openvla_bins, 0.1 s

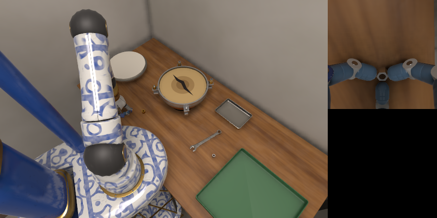R -221 30 1050, 6 56 83, -100 1 7, 17, tips 0 -17 132, 14 8 131, -15 8 132. Base. Camera 1642, -7 -55 -83

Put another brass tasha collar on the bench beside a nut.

128 128 128 128 128 128 40 128 127 129 128 129 129 128 128 128 128 128 128
